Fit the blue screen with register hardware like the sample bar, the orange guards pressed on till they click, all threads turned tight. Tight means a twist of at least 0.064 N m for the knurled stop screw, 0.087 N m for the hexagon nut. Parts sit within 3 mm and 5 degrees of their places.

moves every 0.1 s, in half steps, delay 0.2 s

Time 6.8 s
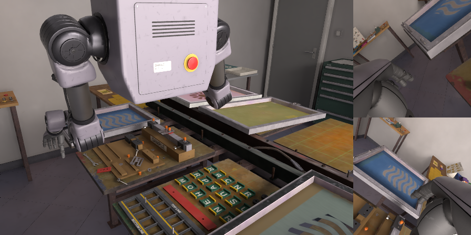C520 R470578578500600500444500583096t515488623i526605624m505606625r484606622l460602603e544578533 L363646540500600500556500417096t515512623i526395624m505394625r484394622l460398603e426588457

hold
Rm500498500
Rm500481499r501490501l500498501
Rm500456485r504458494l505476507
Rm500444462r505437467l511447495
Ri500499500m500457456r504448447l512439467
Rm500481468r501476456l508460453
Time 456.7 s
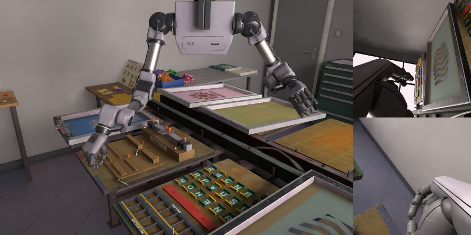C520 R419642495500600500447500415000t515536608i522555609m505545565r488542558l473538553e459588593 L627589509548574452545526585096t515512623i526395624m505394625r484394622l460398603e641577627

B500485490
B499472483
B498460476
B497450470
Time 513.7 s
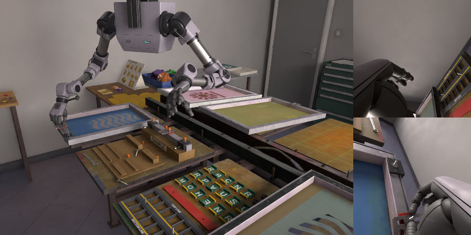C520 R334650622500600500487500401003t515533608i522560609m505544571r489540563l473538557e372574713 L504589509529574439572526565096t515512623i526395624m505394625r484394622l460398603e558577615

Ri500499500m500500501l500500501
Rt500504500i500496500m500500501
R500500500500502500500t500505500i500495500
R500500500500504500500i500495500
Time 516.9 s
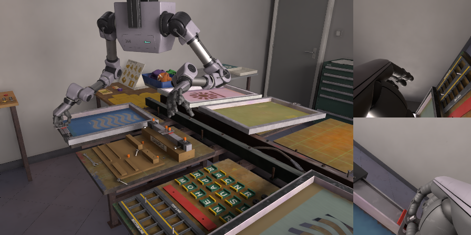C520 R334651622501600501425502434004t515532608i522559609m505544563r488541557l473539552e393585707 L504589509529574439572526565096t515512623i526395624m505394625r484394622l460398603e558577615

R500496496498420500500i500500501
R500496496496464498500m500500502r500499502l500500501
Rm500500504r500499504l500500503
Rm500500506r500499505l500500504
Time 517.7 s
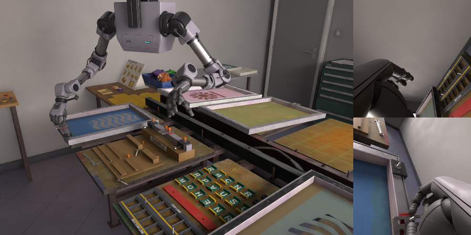C520 R334650622501600500493500400003t515533608i522560610m505543572r489540564l473538558e370574713 L504589509529574439572526565096t515512623i526395624m505394625r484394622l460398603e558577615

R500500500500506500500t500499499i500499499
R500502500500536500500t501503498i500497498m500500499r500500499
R500502502502576500500t501504498i500496498m500500497r500500497l500500498
R504502504502604500500
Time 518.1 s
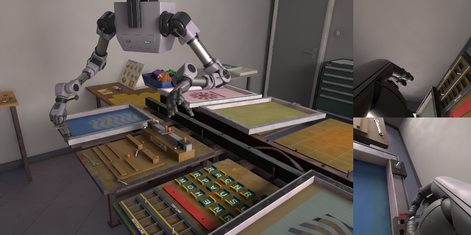C520 R334650622501600500491500400000t515535609i522555610m505544574r489540566l473538559e370574713 L504589509529574439572526565096t515512623i526395624m505394625r484394622l460398603e558577615

R504502504500614500500t501505498i500495498m500500497r500500497l500500497
R504502504500618502500m500500497r500500497
R504502504500616502500t501506497i499493496m500500497l500500498
R504502504502616502500t501507497m500500497r500500497l500500498
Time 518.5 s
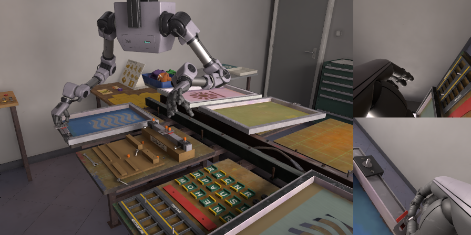C520 R334650622501600500433501425000t515536608i522555610m505544571r489540563l473538557e389583709 L504589509529574439572526565096t515512623i526395624m505394625r484394622l460398603e558577615

R504504504502616500500
R506504503502616500500t502509496i499491495m500500497r500501497l500501498
R506502503502618500500
R506502501502590500500t504509496m500500497r500501498l500501498
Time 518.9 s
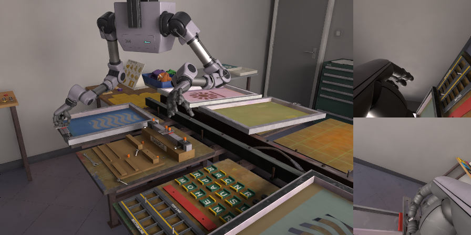C520 R335650623501600499400501497000t514536608i522555610m505544567r489540560l473538555e404592692 L504589509529574439572526565096t515512623i526395624m505394625r484394622l460398603e558577615

R504502498502546500500
Rm500501498r500501498l500501498
hold
hold
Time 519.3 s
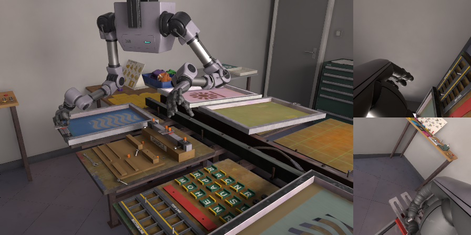C520 R335650623500600499416500554000t513537608i521554609m505544564r488541557l473539553e405596676 L504589509529574439572526565096t515512623i526395624m505394625r484394622l460398603e558577615

hold
hold
hold
hold
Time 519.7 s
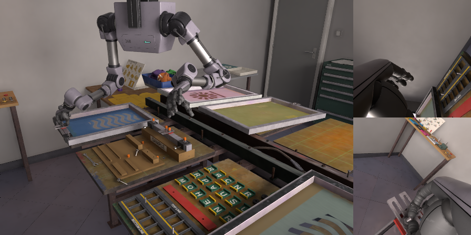C520 R335650623500600499416500555000t513538608i521553609m505545563r488542556l472540551e405596676 L504589509529574439572526565096t515512623i526395624m505394625r484394622l460398603e558577615

hold
R500500498t502506498i499493497r500501500
hold
R500500496500498500500t502503499i500495498m500500501r500500501
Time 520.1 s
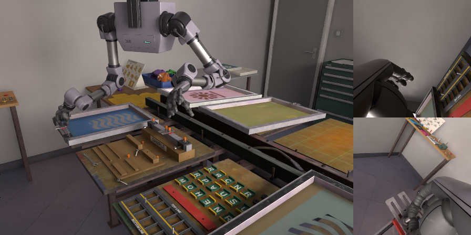C520 R335650623500600499416500555000t515541606i521551608m505545563r488542556l472540551e405596676 L504589509529574439572526565096t515512623i526395624m505394625r484394622l460398603e558577615

R501502494500494500500t501499500i500502499m500499505r500498505l500499504
R499502492500468500500t501494501i501508500m500499509r500499505l500500506
R497502494500430500500t501492502i501509501m500501507r500498507l501498508
R496502496500402500500t501491502m500500506r500499506
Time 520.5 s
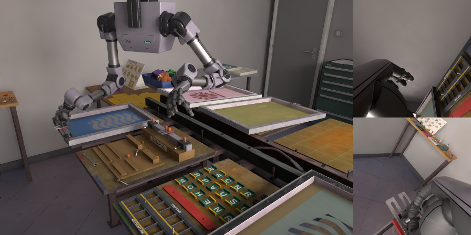C520 R336650623500600499414500552000t515541606i521552608m505544566r488541559l473539553e405596676 L504589509529574439572526565096t515512623i526395624m505394625r484394622l460398603e558577615

R498500498500394500500t501493502r500499505
R498500498498392500500
R498500500498392500500t500500501
R498500500498392500500t500501500
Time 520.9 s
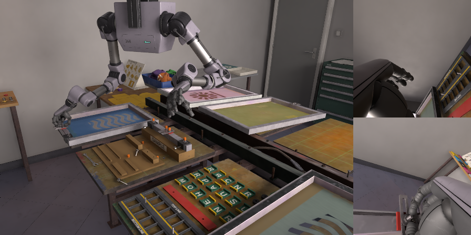C520 R335650622500600500401501487005t515532608i522560609m505544574r489540566l473537560e405593690 L504589509529574439572526565096t515512623i526395624m505394625r484394622l460398603e558577615

R498498498498394500500
R500498498498418500500
R500498500498458500500i500498499
hold
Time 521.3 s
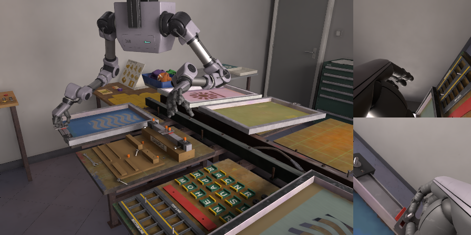C520 R334650621500600500436500423005t516532609i522561610m505544574r489540566l473537560e392585707 L504589509529574439572526565096t515512623i526395624m505394625r484394622l460398603e558577615

hold
R500502502
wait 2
R500504504
hold
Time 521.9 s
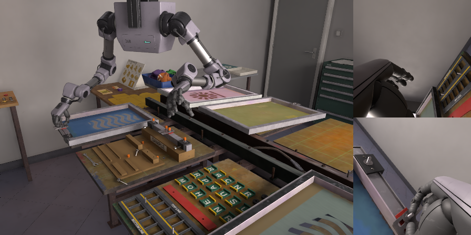C520 R334650621500600499444500417004t516533608i522560609m505544574r489540566l473537560e387582710 L504589509529574439572526565096t515512623i526395624m505394625r484394622l460398603e558577615

hold
Ri500498500
hold
Rt500499500i500499500
Ri500500499
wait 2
R502496500
R502478500
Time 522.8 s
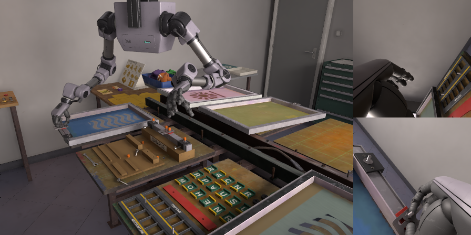C520 R334651621500600500444500417006t515532609i522562609m505544574r489540566l473537560e386582710 L504589509529574439572526565096t515512623i526395624m505394625r484394622l460398603e558577615

R500462500500496500500
R500460498502480500500
R501468494500462500500i500501501
R501472492500448500500
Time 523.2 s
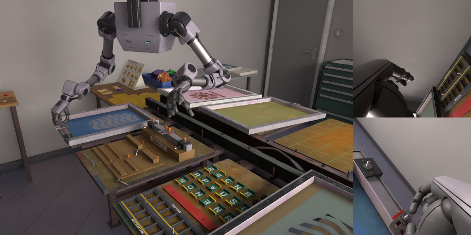C520 R335646622500600500446500416006t515532609i522561609m505544574r489540566l473537560e385580712 L504589509529574439572526565096t515512623i526395624m505394625r484394622l460398603e558577615

R501476492500444500500
R501484492500452498500
R503490494500466498500
hold
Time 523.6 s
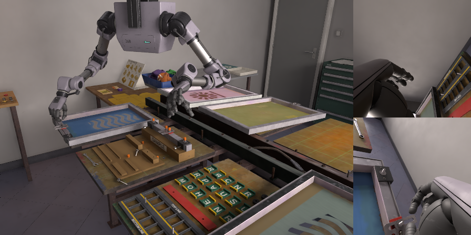C520 R335640620500600500479500402006t515532608i522562610m505544574r489540566l473537560e371572716 L504589509529574439572526565096t515512623i526395624m505394625r484394622l460398603e558577615

R500498500500494500500
R500500500
hold
hold
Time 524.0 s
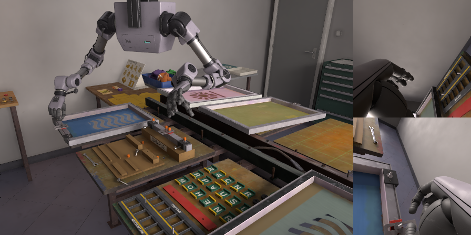C520 R335639620500600501490501401006t515532608i522562610m505544574r489540566l473537560e365569716 L504589509529574439572526565096t515512623i526395624m505394625r484394622l460398603e558577615

hold
R500498498
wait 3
R500518498
R500536498
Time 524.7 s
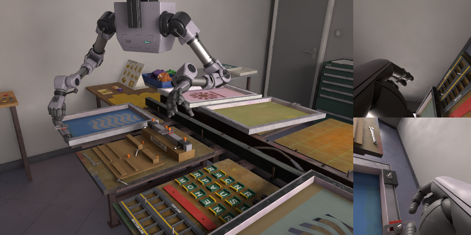C520 R335639619500600500490500401006t515532608i522562610m505544574r489540566l473537560e365569716 L504589509529574439572526565096t515512623i526395624m505394625r484394622l460398603e558577615

R500542498
R500536500
R498532500
R500528500
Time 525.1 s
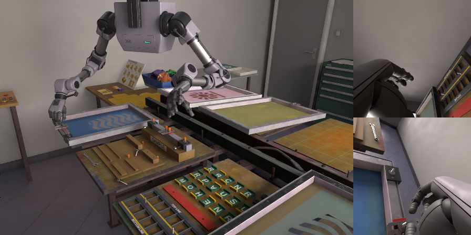C520 R335645619500600500490500401006t515532608i522562610m505544574r489540566l473537560e369573713 L504589509529574439572526565096t515512623i526395624m505394625r484394622l460398603e558577615

R500518500
hold
R500498500498500500500
hold
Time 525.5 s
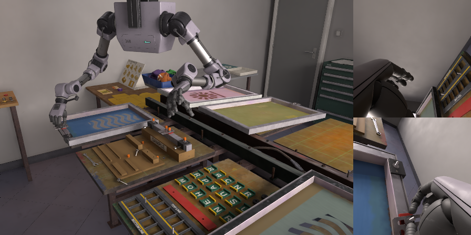C520 R335650619500600501490501401006t515532608i522562610m505544574r489540566l473537560e372577711 L504589509529574439572526565096t515512623i526395624m505394625r484394622l460398603e558577615

hold
R500500500500492500500t500502500i500498500
R500500500500486500500t500505500i499495500
R498500500500488500500i500494500
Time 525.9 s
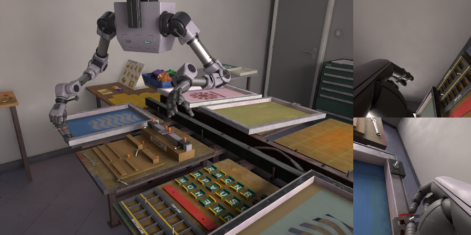C520 R335650619500600500490500401006t515532608i522562610m505544574r489540566l473537560e372576711 L504589509529574439572526565096t515512623i526395624m505394625r484394622l460398603e558577615

Rt500504500i500494500
R500500500500498500500t500498500i500494500
Rt500499499i500499499
R500502500t501503498i500496497m500500499r500500499l500500499
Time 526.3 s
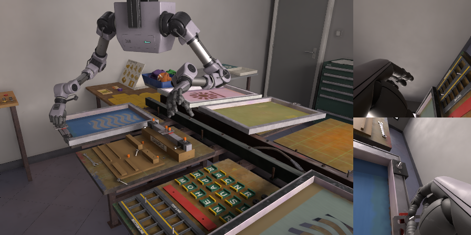C520 R335650619500600500497500400000t516535609i522556610m505544574r489540566l473537560e370575711 L504589509529574439572526565096t515512623i526395624m505394625r484394622l460398603e558577615

Rt501505498i500495497r500500498l500500498
Rm500500498
R500500502500502500500m500500498r500500498l500500498
R500502502500514500500m500500498
R502502502500526500500l500501499
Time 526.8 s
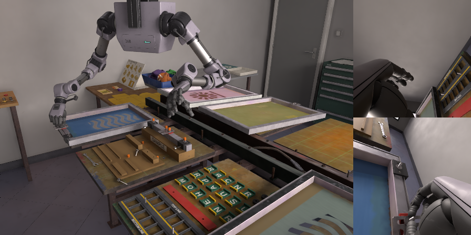C520 R335650619500600500497500400000t516535608i522554610m505544573r489540564l473537558e370575711 L504589509529574439572526565096t515512623i526395624m505394625r484394622l460398603e558577615

R502502502500534500500
R502502502500532500500
R502502502500520500500t501505498i500494497r500500499
Rt501506498
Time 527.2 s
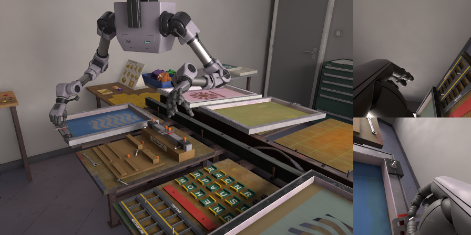C520 R335650619501600500482500402000t515535608i522554610m505544571r489540563l473538557e374577711 L504589509529574439572526565096t515512623i526395624m505394625r484394622l460398603e558577615

Ri500493496m500500499l500500499
R500502502502502500500t502507497i499492495
hold
Rt502508496i499491494m500500499r500501499
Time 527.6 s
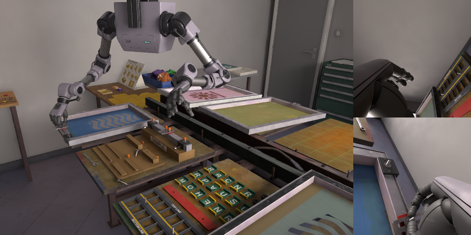C520 R335650619501600499474499404000t515535608i522554610m505544571r489540562l473538557e377578711 L504589509529574439572526565096t515512623i526395624m505394625r484394622l460398603e558577615

R500502502500502500500
R500502502500510500500t502510496i499490494m500500499
R500502502500520500500
R502502502500524500500t503511495i499489493m500500499r500500499l500500499
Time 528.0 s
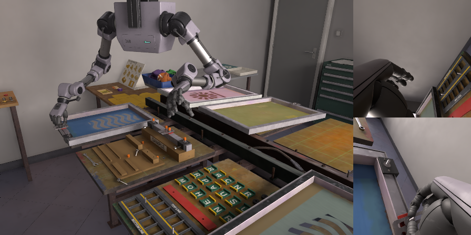C520 R335650619501600500472500404000t515535608i522554610m505544569r489541562l473538556e378579711 L504589509529574439572526565096t515512623i526395624m505394625r484394622l460398603e558577615

R500502502500526500500t503512494i499488492
R500502502500526500500
R502502502500526500500t504513494i499487491m500500499r500500499
R502502502500528500500
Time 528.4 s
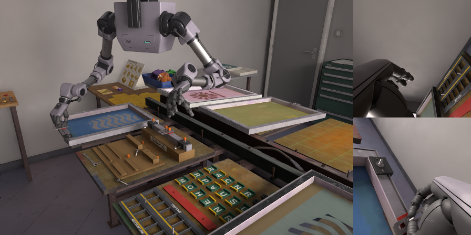C520 R335650619501600500458500409000t514535608i522555610m505544568r488541561l473538555e382581710 L504589509529574439572526565096t515512623i526395624m505394625r484394622l460398603e558577615

R502502502500526500500t504514493i499485490l500501499
R502502500500516500500
Rt505516492i499484489m500500499r500500499
hold
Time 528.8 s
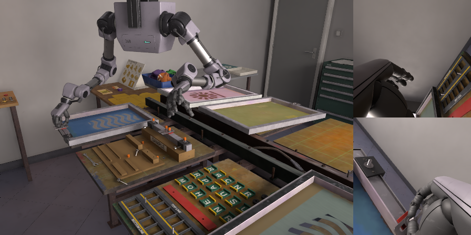C520 R335650619501600500442500418000t514536608i522555610m505544568r488541560l473539555e388583708 L504589509529574439572526565096t515512623i526395624m505394625r484394622l460398603e558577615

Rt505517491i499483488l500500499
R500502500500502500500
R500502500500512500500t506518490i499482487m500501499r500501499
R502502500500522500500
R502502500500526500500t506519489i499481486
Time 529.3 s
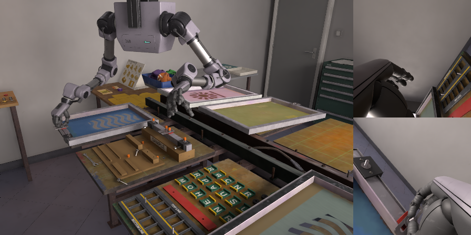C520 R335650619501600500440500420000t514535608i522555610m505544567r488541559l472539553e389584708 L504589509529574439572526565096t515512623i526395624m505394625r484394622l460398603e558577615

R502502500500528500500
R502502500500528500500t506520488i499480484m500500499l500500499
R502502500500526500500
R500502500500516500500t507522487i499479483r500500499
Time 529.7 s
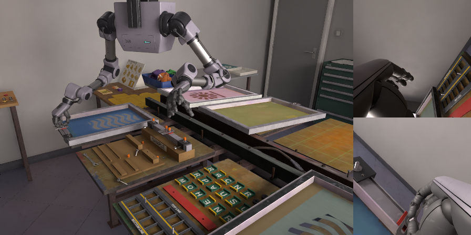C520 R335650619501600500428500431000t514536608i522555610m505545566r488542558l473539553e393586705 L504589509529574439572526565096t515512623i526395624m505394625r484394622l460398603e558577615

hold
Rt508523486i499478482m500500499
hold
R500502500500504500500t508524485i498477481l500501499
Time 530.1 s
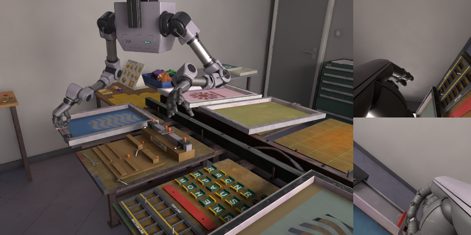C520 R335650619501600499420500440000t513536608i522555610m505545565r488542557l472539552e396587703 L504589509529574439572526565096t515512623i526395624m505394625r484394622l460398603e558577615

R500502500500512500500
R500502500500522500500t508525484i498476480m500500499r500501499
R500504500500530500500
R500504500500530500500t509526483i498476479
R500502502500518502500
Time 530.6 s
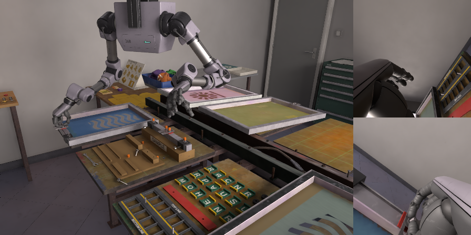C520 R335650619501600499415500447000t513536608i522555610m505545564r488542557l472540551e398588702 L504589509529574439572526565096t515512623i526395624m505394625r484394622l460398603e558577615

hold
R500504502500502500500
hold
Rt509520488i499480485
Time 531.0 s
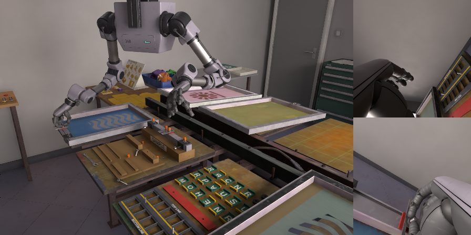C520 R335650619500600499409500458000t511536608i522555610m505545563r488543556l472540551e401590699 L504589509529574439572526565096t515512623i526395624m505394625r484394622l460398603e558577615

Rt503507497i499492496
Rt500499500i500501500
hold
Rt500499500i500502500
Rt500498500
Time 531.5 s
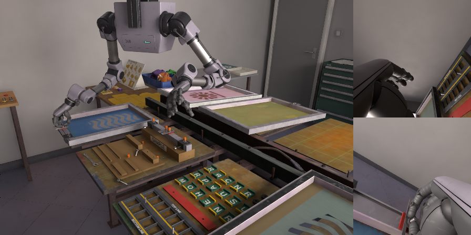C520 R335650619500600499409500459000t511536608i522555610m505545563r488543556l472540551e401590699 L504589509529574439572526565096t515512623i526395624m505394625r484394622l460398603e558577615

Rt500496500i500503500
Rt501494500i501508500m500499503r500499503l500499502
Rt503496500i501509499m500500506r500498506l500498505
Rt503498500i500504499m500500506r500497507l501498506
Rt503500500m500500506r500498506l500499505
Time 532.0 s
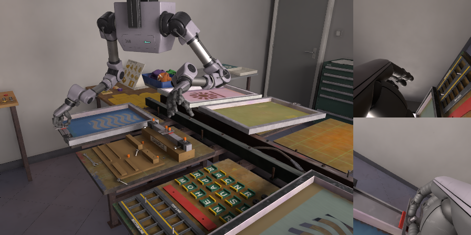C520 R335650620500600499409500459005t512532608i522559610m505544564r488543557l472540552e401590699 L504589509529574439572526565096t515512623i526395624m505394625r484394622l460398603e558577615

Ri500498500m500499505l500499503
R500496500t501501500m500499504r500500502l500500502
R500480500
R500462500r500500501l500500501
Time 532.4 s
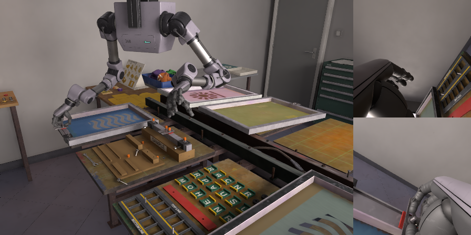C520 R335650620500600499409500459008t515530608i522563609m505544572r489540565l473538558e401590699 L504589509529574439572526565096t515512623i526395624m505394625r484394622l460398603e558577615

R498446500
R500440500
R500446500m500500501
R500456498
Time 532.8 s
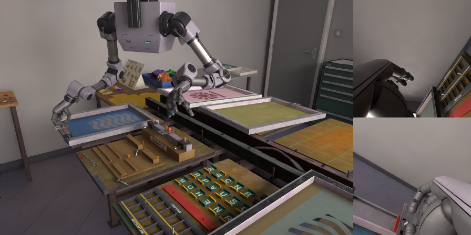C520 R335644620500600499409500459007t515531608i522562609m505543574r489540566l473538559e400589700 L504589509529574439572526565096t515512623i526395624m505394625r484394622l460398603e558577615

R500476498
R500490498
R500500500
hold
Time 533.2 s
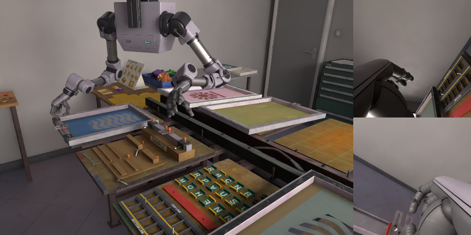C520 R335635620500600499409500459007t515531608i522562609m505543574r489540566l473538559e398588702 L504589509529574439572526565096t515512623i526395624m505394625r484394622l460398603e558577615

hold
hold
B500503503
B499510510
B497520521
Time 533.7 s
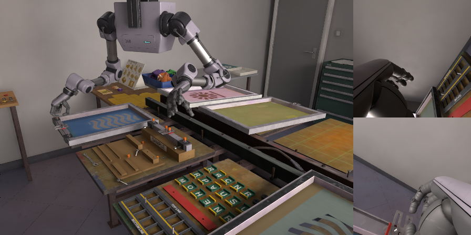C520 R335634620500600499409500459007t515531608i522562609m505543575r489540566l473538559e398588702 L504589509529574439572526565096t515512623i526395624m505394625r484394622l460398603e558577615

B496531533
B494541544
B492549553
B490557562
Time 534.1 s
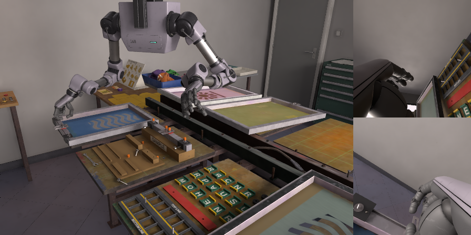C520 R346635608500600499412500453007t515531608i522562609m505543575r489540566l473538559e402588696 L523589510533574441567526570096t515512623i526395624m505394625r484394622l460398603e566577618

B489563569
B488567573
B488570575
B488570575
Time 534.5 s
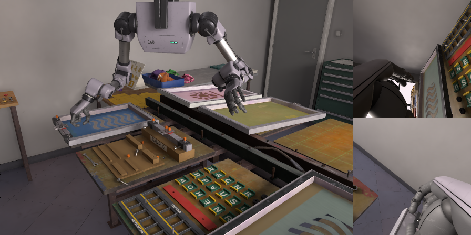C520 R379634582500600499422500438007t515531608i522562609m505543575r489540566l473538559e417588680 L570589517543574448554526580096t515512623i526395624m505394625r484394622l460398603e593577631

B487569575
R500500502 B487566573
B488562569
R500500502500500500500 B491556562
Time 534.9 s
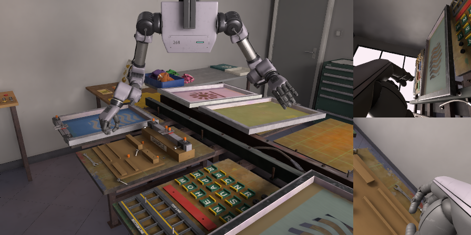C520 R424634560500600500437500422007t515531608i522562609m505543575r489540566l473538559e440588663 L625589538553574458535526590096t515512623i526395624m505394625r484394622l460398603e622577653

B492549554
B494540543
R496498500 B496531533
B497521523
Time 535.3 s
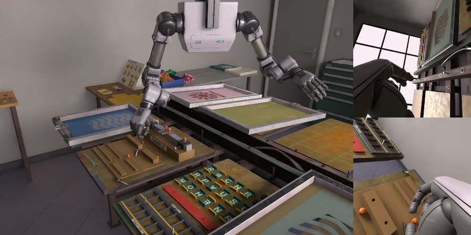C520 R463635550500600500451500413007t515531608i522562609m505543575r489540566l473538559e462588654 L664589562560574468519526595096t515512623i526395624m505394625r484394622l460398603e643577677

B499510511
hold
hold
hold
